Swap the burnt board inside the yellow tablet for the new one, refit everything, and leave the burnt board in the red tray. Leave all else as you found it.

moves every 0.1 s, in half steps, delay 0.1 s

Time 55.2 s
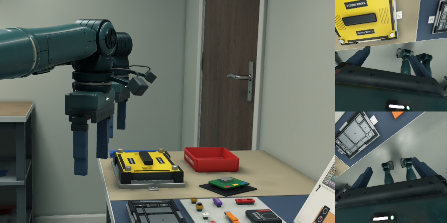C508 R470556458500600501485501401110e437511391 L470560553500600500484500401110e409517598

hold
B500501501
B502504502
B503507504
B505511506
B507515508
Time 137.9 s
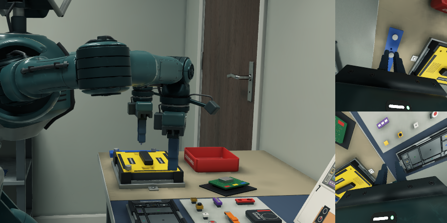C508 R506572520500600500491500400023e475514452 L481584638500600500521500402014e430520693

R500500500
R500500500
L502500500
L502508500
L502518500
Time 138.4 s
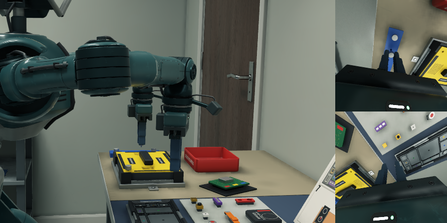C508 R507572519500600500490500401023e475514452 L481585637500600500520500402014e430521693

L500518500
L500514500
L500510500e502496498
L500510500
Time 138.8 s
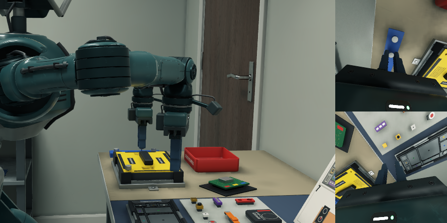C508 R507572520500600500490500401023e475514452 L481588637500600500520500402014e430522693

L500510500
L500510500
hold
hold
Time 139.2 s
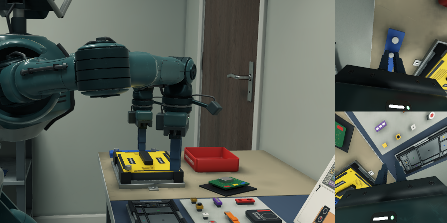C508 R507572520500600500490500401023e475514452 L481590637500600500520500402014e431522692

L500502500500500500510
L500502500500500500509
hold
hold
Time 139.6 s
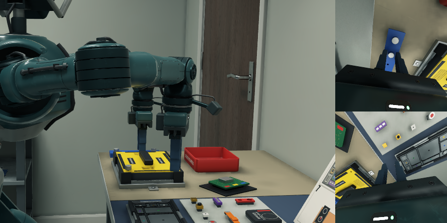C508 R507572520500600500490500401023e475514452 L481590637500600500520500402023e431522692

L500496500
L500480500
L500460498500502500500
L501440492500508500500
L499430482500516500500
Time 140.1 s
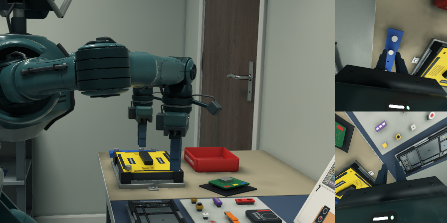C508 R507572520500600500490500401023e475514452 L481585637500600500519500402023e430521693

L497436454500520500500
L498452424500522500500
L497474406500522500500e571472457
L497490398500522500500
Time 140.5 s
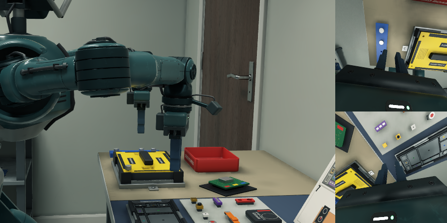C508 R507572520500600500490500401023e475514452 L481573626500600500505500400023e436516689

L496500395500522500500
L496502393500524500500
L498500394500524500500
L498500396500522500500e570488419
